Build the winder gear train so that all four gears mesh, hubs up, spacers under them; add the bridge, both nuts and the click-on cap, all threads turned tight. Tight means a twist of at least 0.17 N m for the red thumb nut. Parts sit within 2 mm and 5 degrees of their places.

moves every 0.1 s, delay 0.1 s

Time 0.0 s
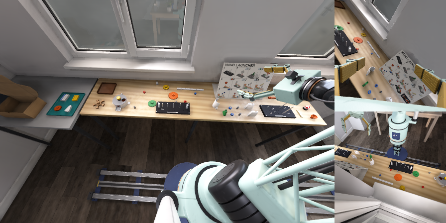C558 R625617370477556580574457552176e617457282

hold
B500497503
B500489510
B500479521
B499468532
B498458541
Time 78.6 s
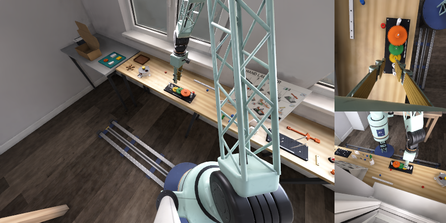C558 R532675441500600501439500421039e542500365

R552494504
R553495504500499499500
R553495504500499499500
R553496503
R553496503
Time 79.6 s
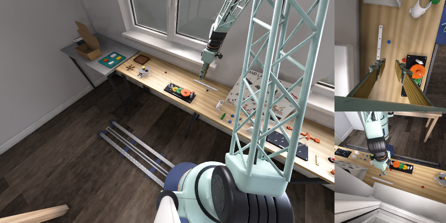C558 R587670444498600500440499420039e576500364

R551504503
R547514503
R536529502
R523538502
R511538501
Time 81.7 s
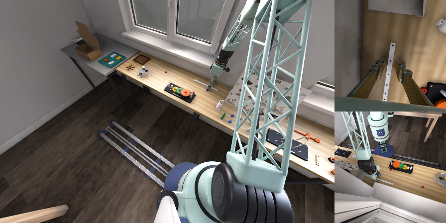C558 R610701446500600500442500419039e592522377

hold
hold
R500500500500500500462
hold
hold
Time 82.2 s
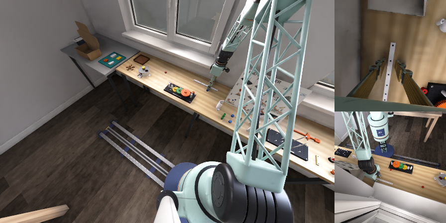C558 R610701446500600500442500419028e592522377

hold
hold
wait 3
R498492499
R495484498
R481479493
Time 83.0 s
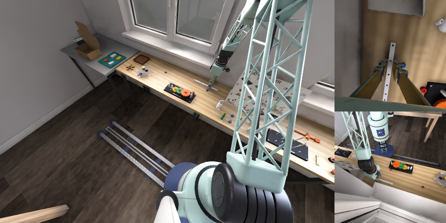C558 R609698445500600500442500419018e591519375

R466480488
R455482483499499500500
R452483482
R451485482
R451485481
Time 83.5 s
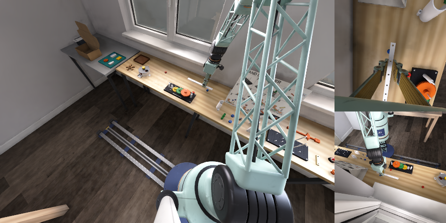C558 R587688437501600501442502418018e576507369

R451485481498499501500
R451486482
R451486482499499502500
R452486482499499502500
R454486482
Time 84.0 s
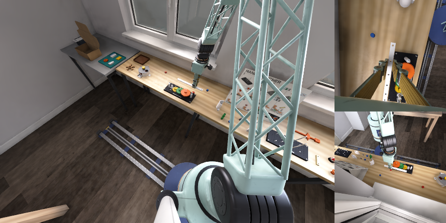C558 R561681427501600501444502417018e559496363

R457488484
R465494487
R474501491
R486507496
R495508499499499501500
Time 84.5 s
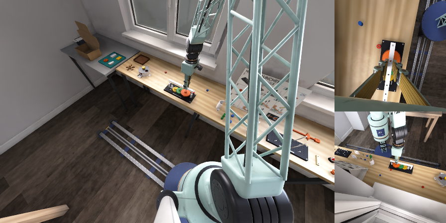C558 R544678421501600500444501417018e548493359

R500506500
hold
R500500500
hold
hold
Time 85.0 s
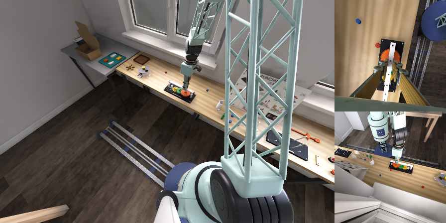C558 R544680421500600500444500417018e548494360

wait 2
R500501500
R500502501
R500503501
R500504501
R500505500
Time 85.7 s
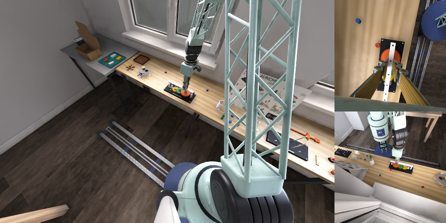C558 R544681421500600500444500417018e548495361

R500505500
R500505500
R500505500
R500505500
R500505500
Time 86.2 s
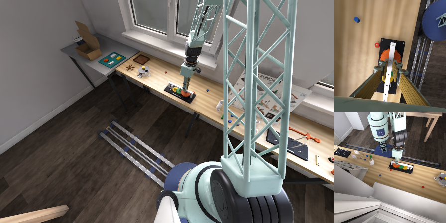C558 R544684421500600500444500417018e548497363

R500505500
R500504500
R500502500
hold
hold
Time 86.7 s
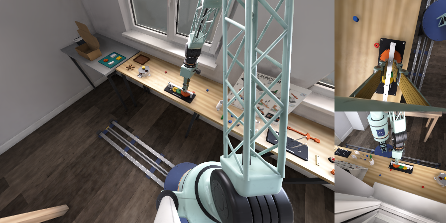C558 R544686421500600500444500417018e548498364

R500501500500500500510
R500501500500500500509
hold
hold
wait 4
R500492501
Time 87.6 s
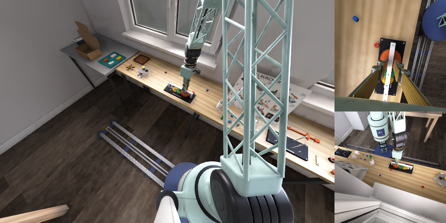C558 R544686421500600500444500417027e548498364

R498485504500499500517
R491483515500495500500
R484488529500489500500
R478495541500485500500
R476500546500484500500
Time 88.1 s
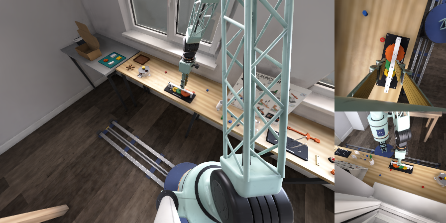C558 R538679432500600500457500410044e545499364

R474503547500483500500
R474503548501483501500
R474503548502483501500
R474504548502483501500
R474503547502482501500
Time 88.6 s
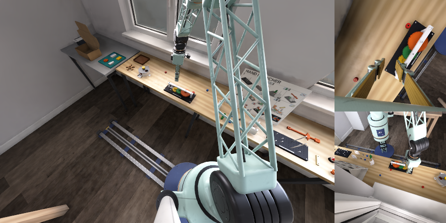C558 R524680457500600498487498401044e537514375

R475503548502482501500
R475503548503483501500
R474503548503483501500
R474503548503483501500
R474504548502483501500
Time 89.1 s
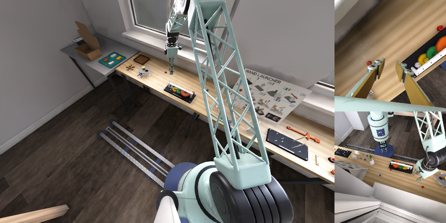C558 R511681482500600498519498402044e530535385

R475505547503483501500
R476507544503485501500
R482514533503489501500
R489522521503493501500
R496520510
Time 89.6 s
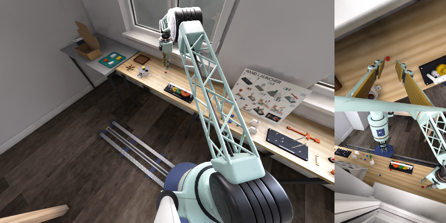C558 R501686501501600498542498409044e524563394

R499514505503499501500
hold
hold
R500500500
R500500500500500500500
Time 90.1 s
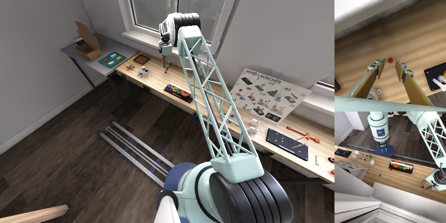C558 R500690502500600500543500410044e524564394

hold
R500500500
hold
hold
R500508500
R500516499
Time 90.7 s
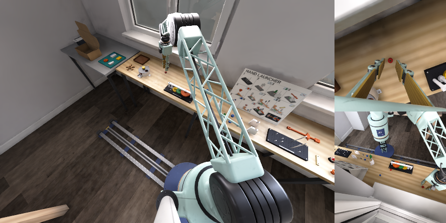C558 R500690502500600500543500410044e524565394

R500523499
R500521499
R500516500
R500510500
hold
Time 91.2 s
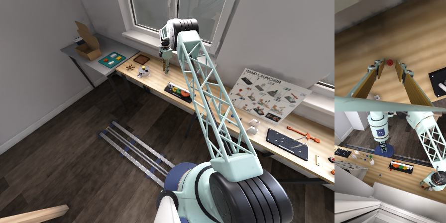C558 R500700502500600499543499410044e523571395

R500502500
hold
hold
R500500500500500500460
R500500500500500500460
R500500500500500500460
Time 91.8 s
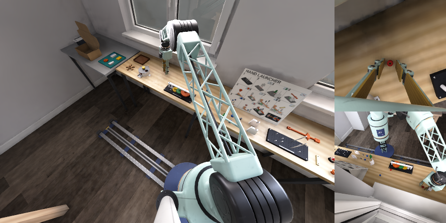C558 R500701502500600500543500410040e523571395

R500500500500500500467
hold
hold
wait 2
R500492499
R501484495500497500500
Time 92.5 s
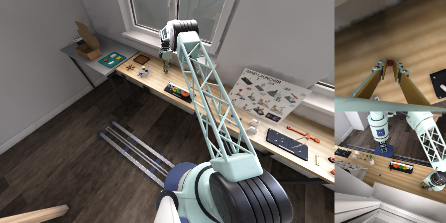C558 R500700501500600500543500410023e524570395

R503478481500490500500
R505478468500483500500
R507479457500478500500
R508479451499475500500
R508481449497474499500
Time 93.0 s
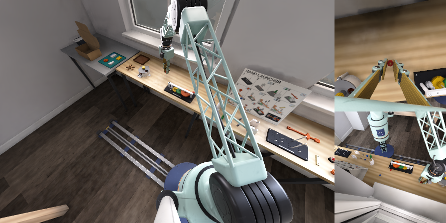C558 R503689484499600503569503428023e525539386

R508481449496474499500
R508482449496474499500
R508482449497474499500
R507483452497475499500
R507485455496477499500
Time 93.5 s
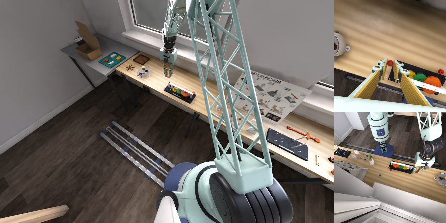C558 R507680458499600503595502468023e527513372

R506491463496481499500
R504497472497485499500
R502505485497491499500
R500509495
R500508500498499500500
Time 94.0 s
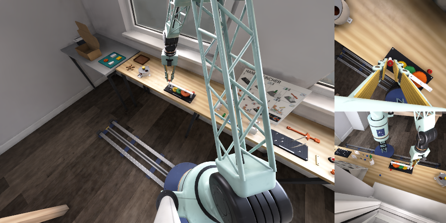C558 R510679445500600500600500490023e527507367

hold
hold
hold
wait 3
R499501500
R499502500
